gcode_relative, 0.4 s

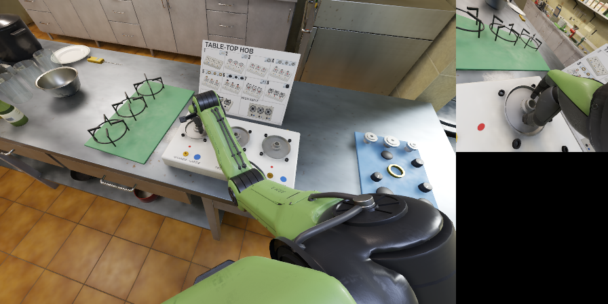R 665 -162 82, 0 0 -100, 100 -2 0, 25, tips 15 19 124, 15 73 125, 6 43 74, -10 40 66. Base. Head -26 54. Camera 115 -32 672, 52 -25 -81, -44 -90 0

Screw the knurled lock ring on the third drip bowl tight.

G91 G1 X0.0 Y0.0 Z0.0 A0.0 B0.0 C0.0 S4.5
M100 (thumb) 1.1 16.8 -3.3
M100 (index) 2.2 -15.9 -3.6
M100 (middle) 0.1 -0.1 -3.2
M100 (ring) 0.0 0.0 -2.4
